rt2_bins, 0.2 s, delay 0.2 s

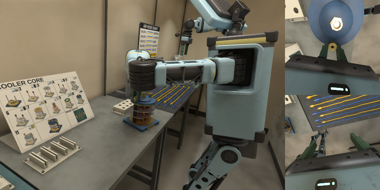R 339 -369 405, 0 0 -100, 0 -100 0, 110. L 429 196 181, 0 0 -100, -94 33 0, 25. Base. Camera 26 965 493, 41 -86 -32, -89 -45 9

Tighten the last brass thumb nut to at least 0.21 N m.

0 128 128 128 128 128 128 0 128 128 128 128 128 45 222 128 128 128
